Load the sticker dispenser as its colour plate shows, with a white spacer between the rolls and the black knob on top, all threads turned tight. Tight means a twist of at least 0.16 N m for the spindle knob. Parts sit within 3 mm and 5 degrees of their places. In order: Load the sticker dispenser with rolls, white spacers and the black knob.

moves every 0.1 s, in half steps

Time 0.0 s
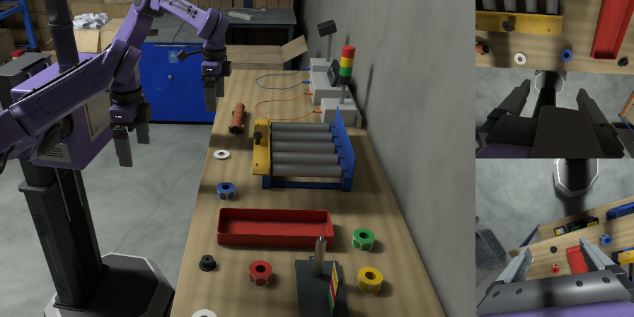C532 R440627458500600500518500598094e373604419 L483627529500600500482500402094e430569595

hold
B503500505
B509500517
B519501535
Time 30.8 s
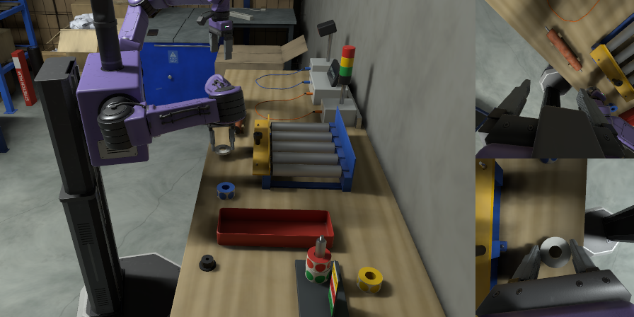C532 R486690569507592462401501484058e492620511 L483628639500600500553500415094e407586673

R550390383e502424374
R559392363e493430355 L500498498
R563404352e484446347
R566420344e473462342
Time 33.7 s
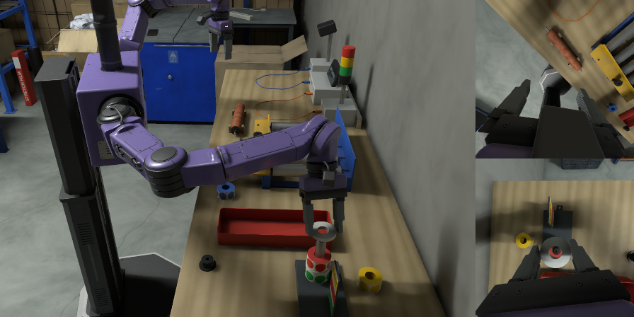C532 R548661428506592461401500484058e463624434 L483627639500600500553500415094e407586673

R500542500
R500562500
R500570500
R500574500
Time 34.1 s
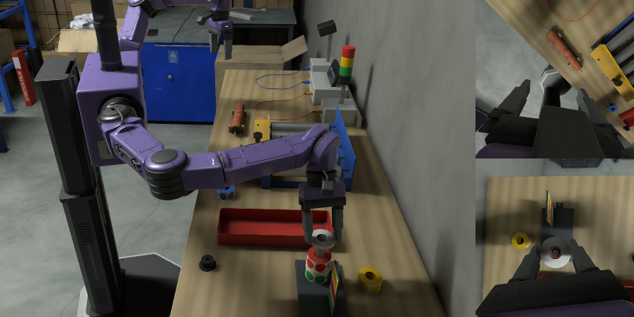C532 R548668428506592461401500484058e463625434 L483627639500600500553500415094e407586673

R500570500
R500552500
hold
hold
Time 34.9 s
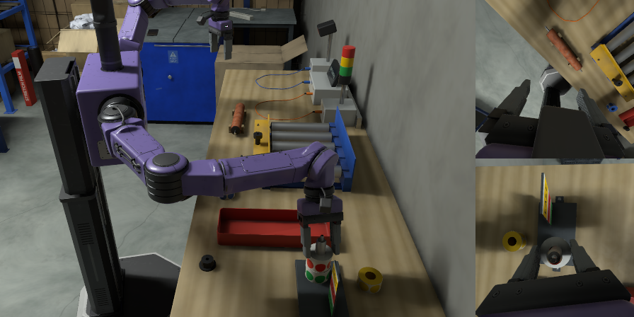C532 R548678428506592461401500484072e462627434 L483627639500600500553500415094e407586673

R500498500
hold
R498494502
R498470512e502500500
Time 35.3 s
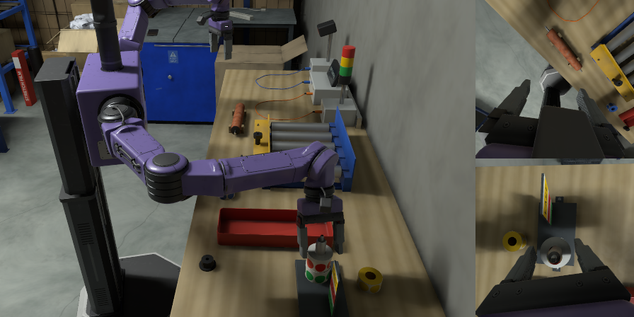C532 R548678428506592461401500484075e462627434 L483627639500600500553500415094e407586673

R501440520500496500500e500494502
R521402519498484498500e518488511
R548378509493468497500e530478522
R591388489489442496500
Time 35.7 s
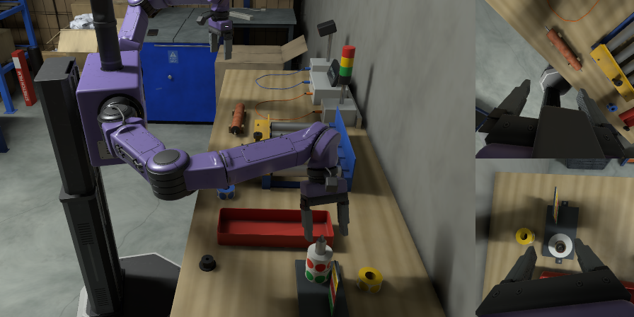C532 R552664430510591461403500475075e464626435 L483627639500600500553500415094e407586673

R626426476485424494500
R631502469485420492500
R621570469487428492500
R597626472489440492500
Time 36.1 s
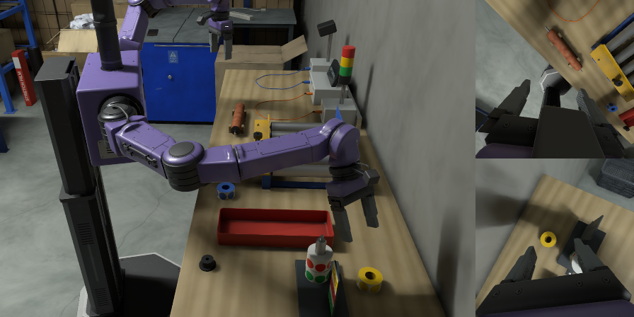C532 R570663426528589463420500440075e471625441 L483628639500600500553500415094e407586673

R579652477491452491500
R560644482492462491500e517550518
R545620489495472493500e515546518
R527578492495482495500
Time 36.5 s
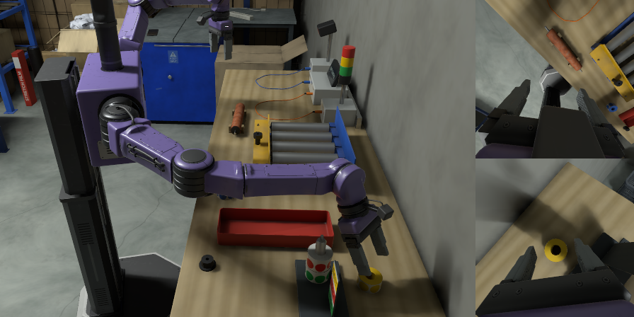C532 R580683424537586466433500426075e475631444 L483628639500600500553500415094e407586673

R514542496
R504518497
hold
hold
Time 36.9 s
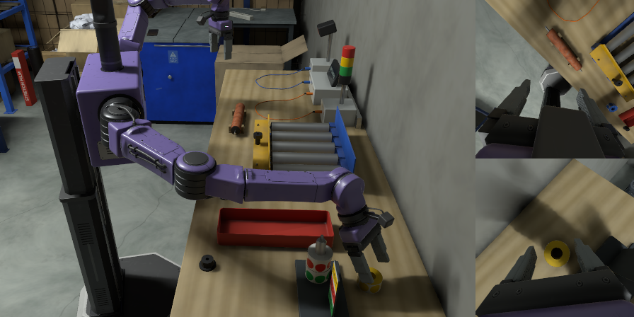C532 R581687423539586466435500424075e475633445 L483627639500600500553500415094e407586673

hold
R498524500
R498546502
R498562502
R500558502
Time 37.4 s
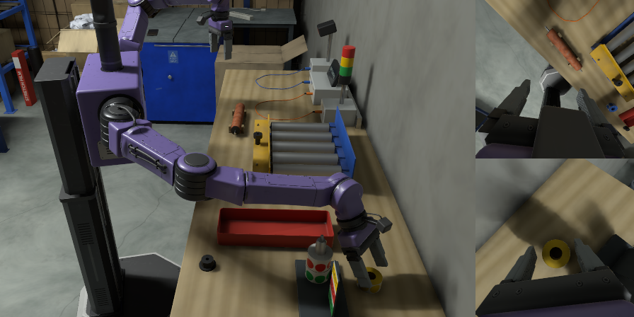C532 R580692424539586466435500424075e476635446 L483627639500600500553500415094e407586673

R500540502
R498522500
hold
R498502500502500500460
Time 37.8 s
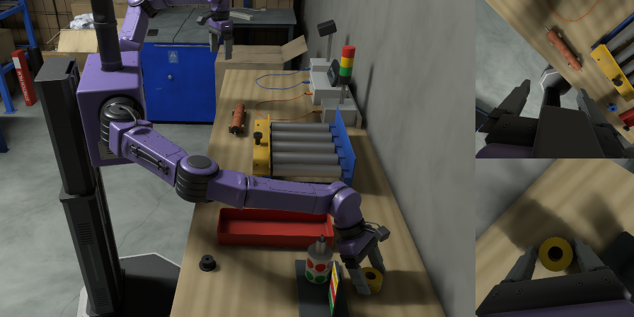C532 R580697424539586466435500424075e476636446 L483627639500600500553500415094e407586673

R500500500502500500460
R500500500500500500460
R500500500500500500490
R500500500500500500490
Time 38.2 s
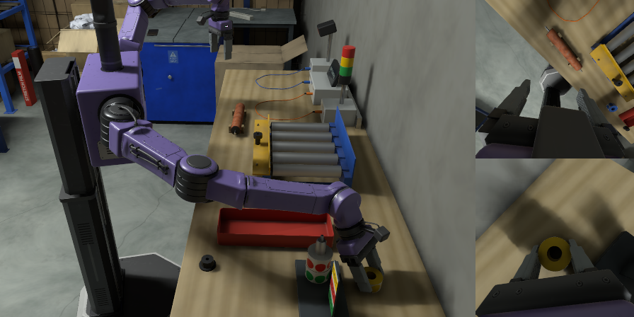C532 R580697424539586466435500424055e476636446 L483627639500600500553500415094e407586673

R500500500500500500490
hold
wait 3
R500476498
R496448499
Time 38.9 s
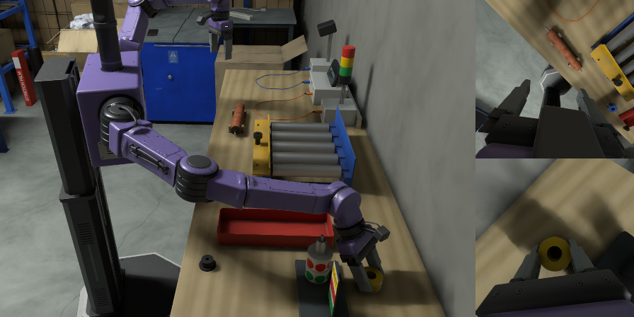C532 R580696424539586466435500424055e476636446 L483628639500600500553500415094e407586673

R484408501500506500500
R468378505500510500500e466462465
R453358508500516500500e461462460
R440350507500518500500
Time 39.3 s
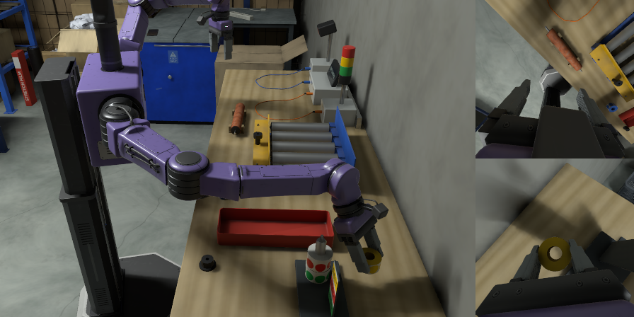C532 R576679425538586465431500427055e472631442 L483627639500600500553500415094e407586673

R431352509500522500500
R420364509500526502500
R401402512500532502500
R383446515500538502500
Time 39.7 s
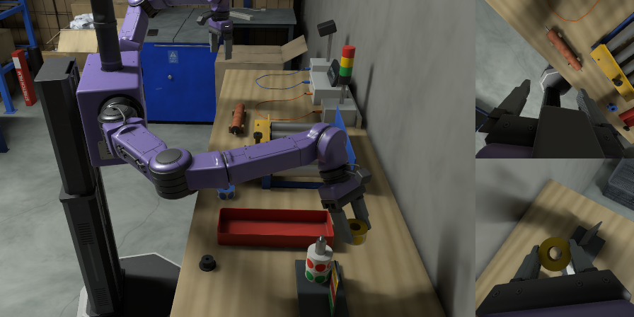C532 R564660426533586460422501437055e465626436 L483628639500600500553500415094e407586673

R387488514500536502500
R403512512500530502500
R436516508500520502500
R466514505
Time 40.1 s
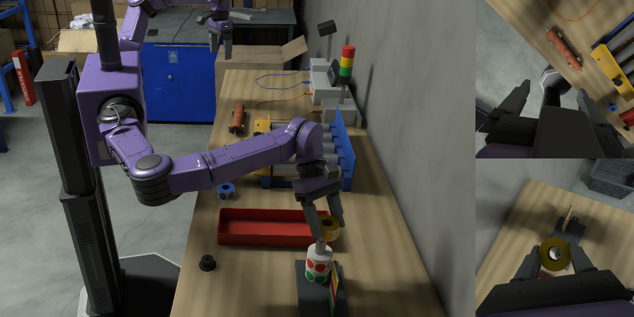C532 R550660428527586456414500449055e456626430 L483627639500600500553500415094e407586673

hold
hold
hold
hold
R498518500
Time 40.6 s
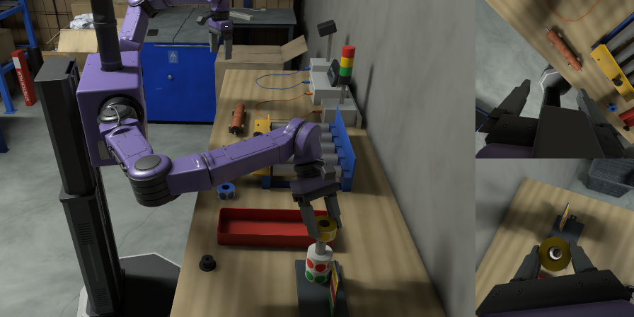C532 R549661428525586455413500450055e455626430 L483627639500600500553500415094e407586673

R498536500
R498554500
R498560500
R498562500
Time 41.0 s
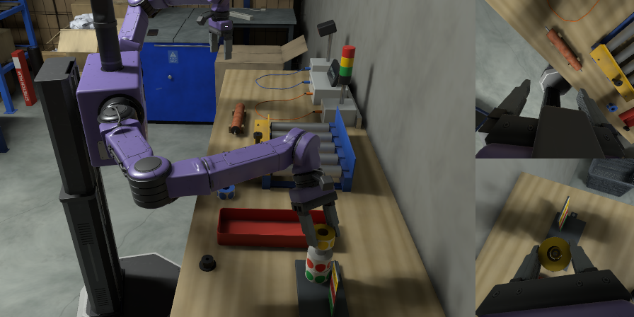C532 R549668428525586455413500451055e455627429 L483627639500600500553500415094e407586673

R498558500
R498542500
R500524500
hold
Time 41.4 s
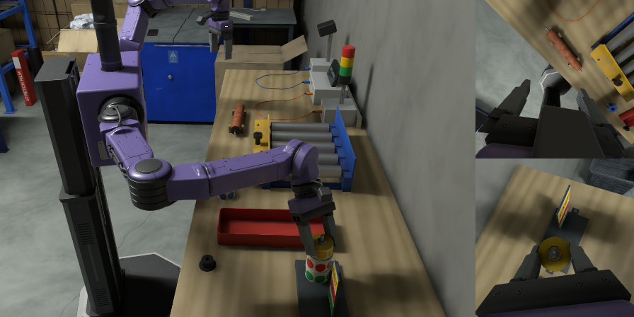C532 R549674428526586455413500450055e454628429 L483627639500600500553500415094e407586673

hold
hold
R500500500500502500517
hold
hold
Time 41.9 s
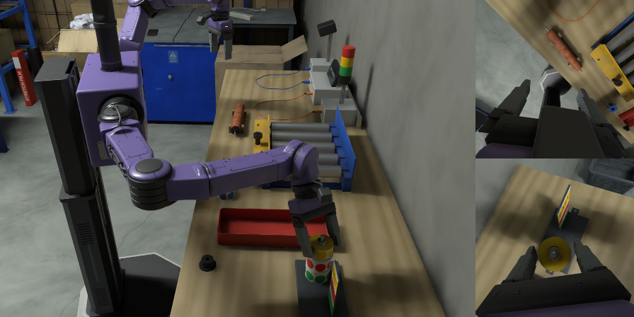C532 R549675428525586455413500451072e454628429 L483627639500600500553500415094e407586673

hold
R499496504
R490474516
R478446528502504500500
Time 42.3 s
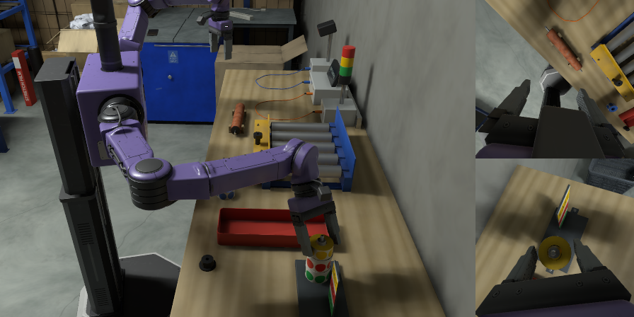C532 R548673429525586455413500451072e454628429 L483627639500600500553500415094e407586673

R443420537509524503500
R403414540517550505500
R364446534526580508500
R338492526534604509481
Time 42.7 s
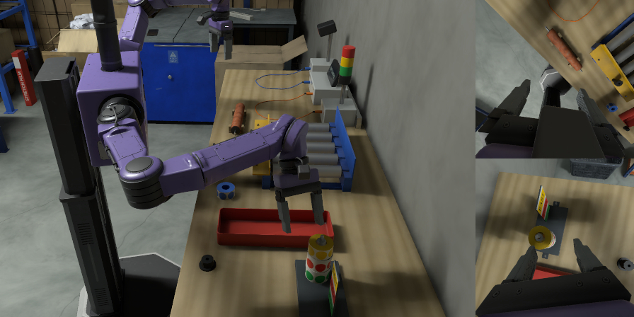C532 R534662435513590458403502475071e451626428 L483628639500600500553500415094e407586673

R327540520539616506500
R324572516541620502500e389520467 Le502500500
R327590518542622495500
R331596519539622490500
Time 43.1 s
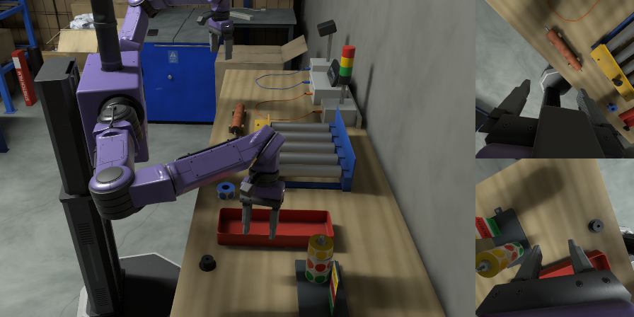C532 R509673437493597477406502535053e437629423 L483627639500600500553500415094e407586673

R335596518536622482500
R345596519531616479500
R369586517525600480500
R397572514520580483500
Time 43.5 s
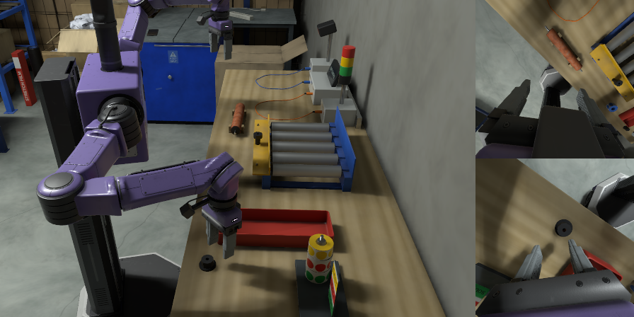C532 R486686440496600496441501581053e410632422 L482627639500600500553500415094e407586673

R435548510512552488500
hold
hold
hold
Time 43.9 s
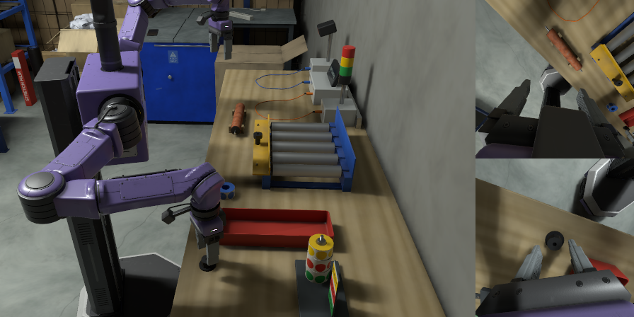C532 R481691441500600500455500589053e398634426 L483627639500600500553500415094e407586673

hold
hold
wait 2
R498516498500510500500
R498530498500520500500
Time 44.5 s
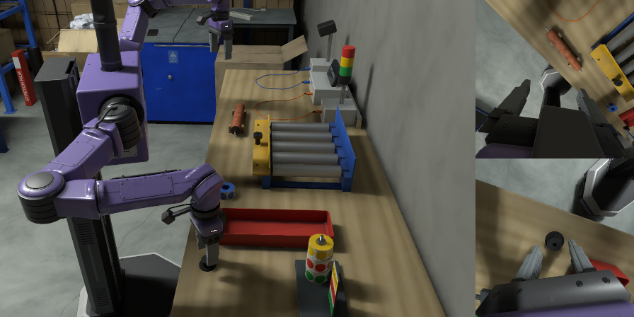C532 R480692441500600500457500590053e398634426 L483627639500600500553500415094e407586673

R498540498500522500500
R498538498
R500528500500508500500
hold
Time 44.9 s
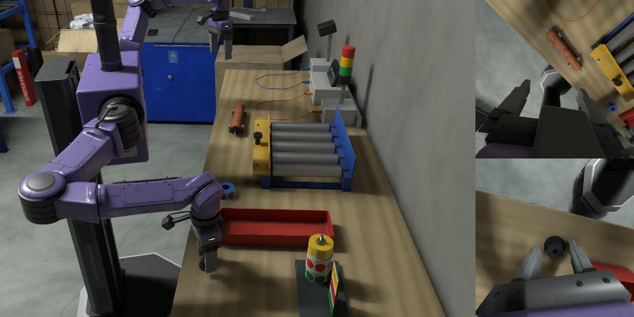C532 R480697440500600500465500594053e398634426 L483627639500600500553500415094e407586673

R500506500
R500500500500500500460
R500500500500500500460
R500500500500500500460
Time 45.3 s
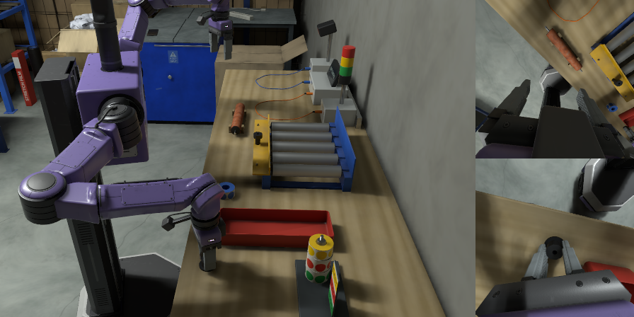C532 R480698440500600500465500594031e398634426 L483627639500600500553500415094e407586673

R500500500500500500490
R500500500500500500490
R500500500500500500490
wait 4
R504470499500494500500
R512442498500482500500
R536422494500450500500e531500489
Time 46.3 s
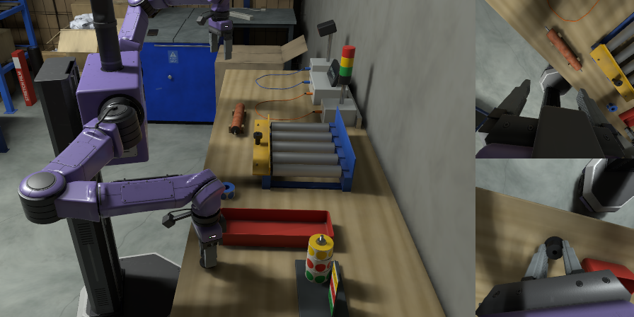C532 R481693440500600500461500592031e398634425 L483627639500600500553500415094e407586673

R559420491500414500500
R583428487500382500500
R599436484500364500500
R605442485500356498500
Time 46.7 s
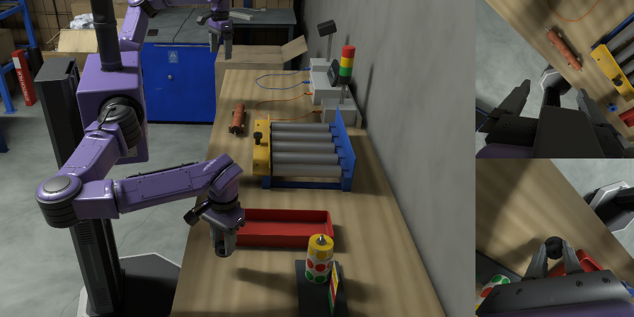C532 R493682438499600500417499556031e409634423 L483627639500600500553500415094e407586673

R605442485500352498500
R605442485500350498500
R605442485500350498500
R607444483500350498500
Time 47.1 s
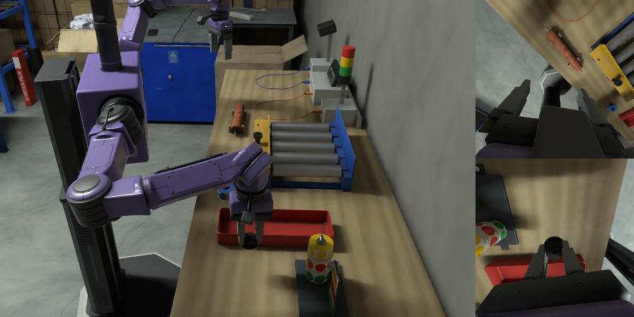C532 R509674436499600501402499482031e425633422 L483627639500600500553500415094e407586673

R607444483500350498500
R605444483500350498500
R605444483499350496500
R605448485499350496500
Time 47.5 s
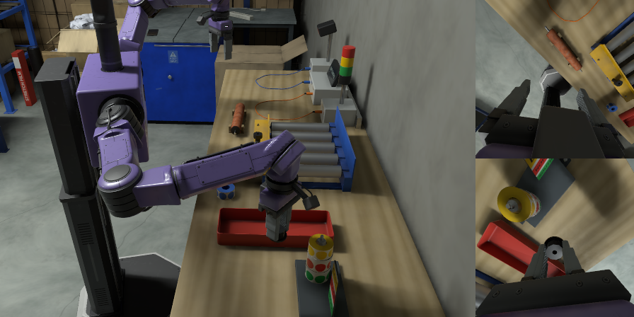C532 R524665433499600501443500418031e441628424 L483627639500600500553500415094e407586673

R605454483499350496500
R605468483500350498500
R603482484500354498500
R591496487500372498500
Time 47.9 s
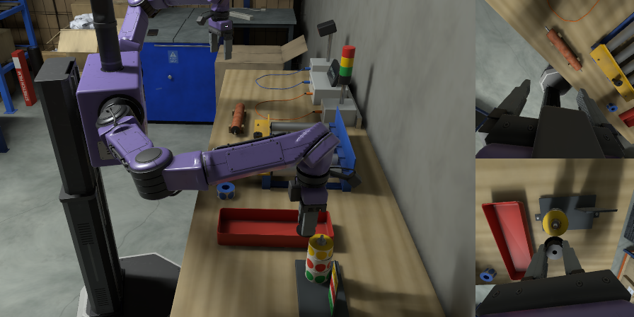C532 R540660431499600501517501401031e456622430 L483627639500600500553500415094e407586673

R573504490499398496500
R545506493497434496500
R523506494498464498500
hold
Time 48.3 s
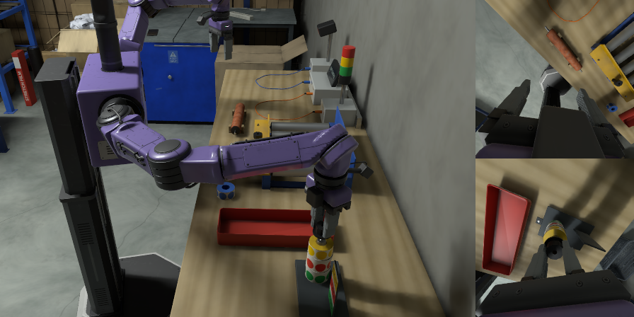C532 R548661430500600500551500414031e465620436 L483628639500600500553500415094e407586673

hold
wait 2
R500502500
R498504498
R498508498
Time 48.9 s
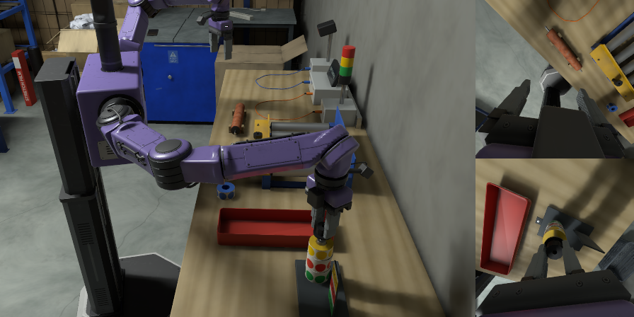C532 R548661430500600500552500415031e465620436 L483627639500600500553500415094e407586673

R498512498
R500516500
R500516500
R500516500
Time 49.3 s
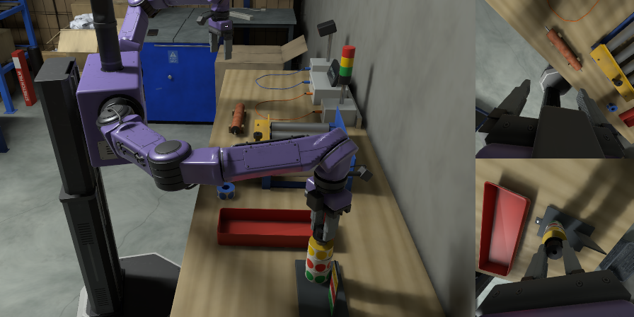C532 R548663430500600500552500415031e465621436 L483627639500600500553500415094e407586673

R500514500
R500510500
hold
hold
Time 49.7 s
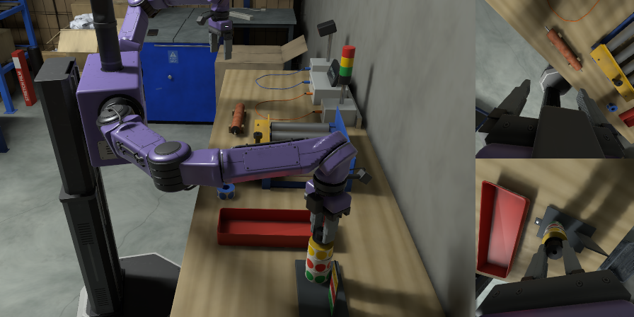C532 R548665430500600500552500415031e465621436 L483627639500600500553500415094e407586673

hold
R500502500500550500500
R500500500500600500500
R500500500500644500500e496496499
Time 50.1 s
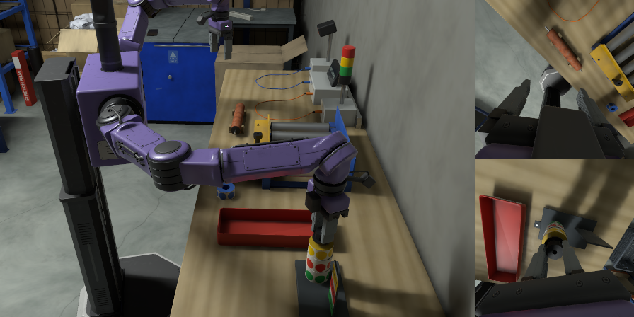C532 R548665430500600500528500404031e465621436 L483627639500600500553500415094e407586673

R500500500500664500500
R500500500500670500500
R500500500500672500500
R500500500500672500500
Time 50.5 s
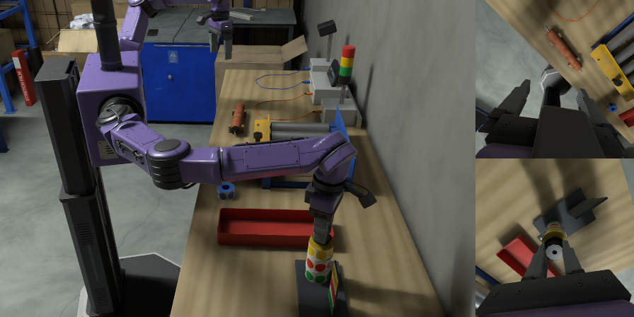C532 R548665430500600500444500417031e464620436 L483628639500600500553500415094e407586673

R500500500500674500500e498494500
R500500500500674500500
R500500500500674500500
R500500500500672500500
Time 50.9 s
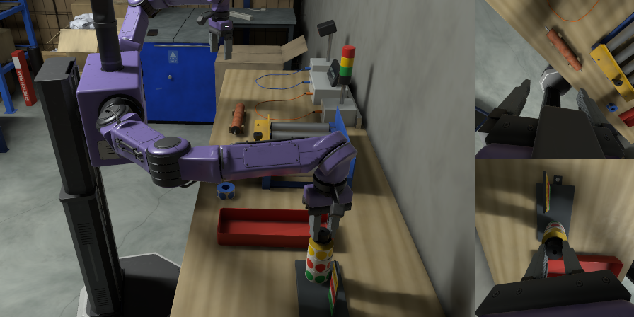C532 R548665430500600500400500492031e464619436 L483628639500600500553500415094e407586673

R500500500502672500500
R500500498502672500500e500494500
R500500498502674500500
R500500498502674500500
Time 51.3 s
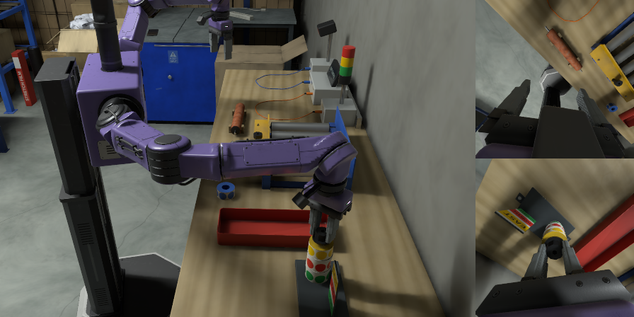C532 R548665430500600500431500573031e464617436 L483628639500600500553500415094e407586673

R500500498502674500500
R500500498502672500500
R500500500502672500500e502488502
R500500500502672500500
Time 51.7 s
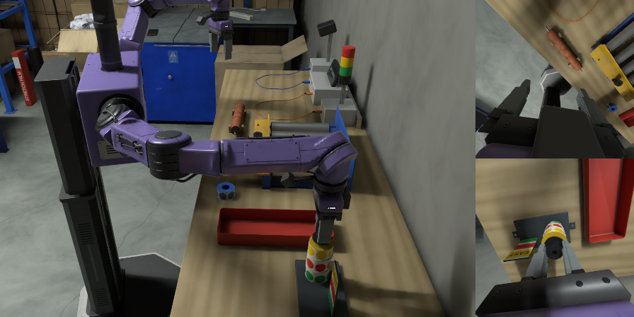C532 R548665430500600500514500599031e464615437 L483628639500600500553500415094e407586673

R500500500502674500500
R500500500502674500500e500488502
R500500498502674500500
R500500498502674500500
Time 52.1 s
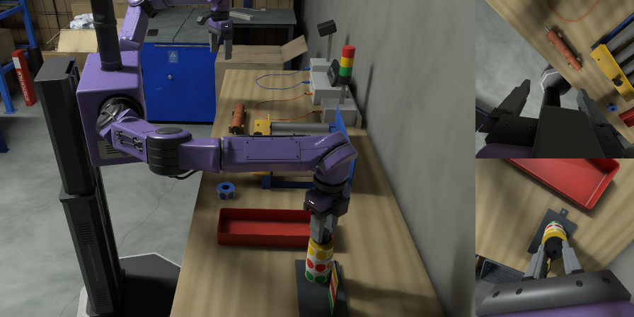C532 R548665430500600500586500551031e464613437 L483628639500600500553500415094e407586673

R500500498502672500500e500490502
R500500498500672500500
R500500498500668500500
R500500498500640500500
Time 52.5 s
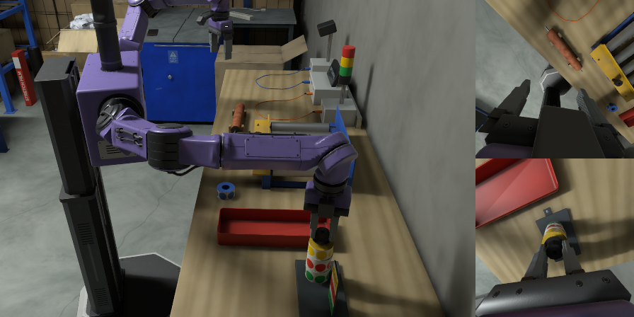C532 R548665430500600500594500465031e464611438 L483628639500600500553500415094e407586673

R500500498500606500500
R500500498500578500500e496496501
R500500500500564500500
R500502502500558500500e502468514
